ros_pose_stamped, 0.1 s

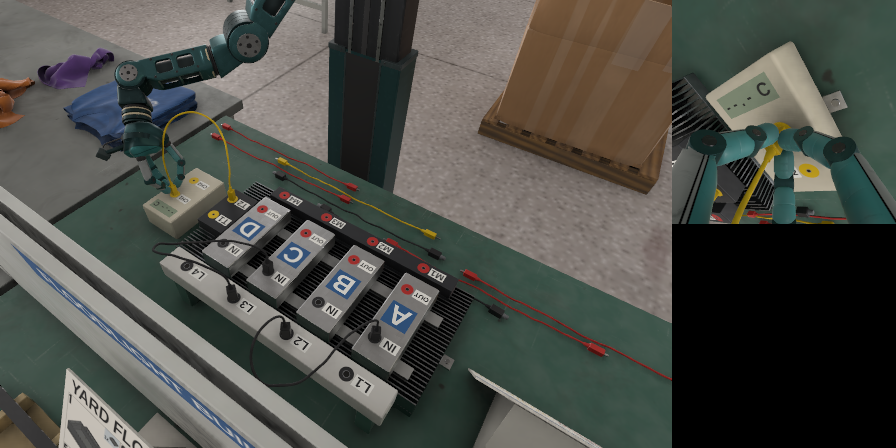R 513 -178 83, 4 35 -93, -88 -43 -20, 6, tips 0 -14 151, 3 1 150, -14 8 151. Base. Camera 917 548 769, -57 -36 -74, -55 83 3
pose: {position: {x: 0.5133, y: -0.1779, z: 0.0834}, orientation: {x: -0.843, y: 0.506, z: 0.075, w: 0.164}}
gripper: {position: 0.0062}
thumb: {thumb_x: 0.0000, thumb_y: -0.0144, thumb_z: 0.1509}
index: {index_x: 0.0026, index_y: 0.0015, index_z: 0.1502}
middle: {middle_x: -0.0145, middle_y: 0.0084, middle_z: 0.1508}
base: {forward: 0.0000, left: 0.0000, turn_left: 0.000}

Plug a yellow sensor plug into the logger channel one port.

pose: {position: {x: 0.5123, y: -0.1770, z: 0.0816}, orientation: {x: -0.844, y: 0.506, z: 0.076, w: 0.163}}
gripper: {position: 0.0115}
thumb: {thumb_x: 0.0000, thumb_y: -0.0185, thumb_z: 0.1503}
index: {index_x: 0.0081, index_y: 0.0050, index_z: 0.1501}
middle: {middle_x: -0.0169, middle_y: 0.0098, middle_z: 0.1503}
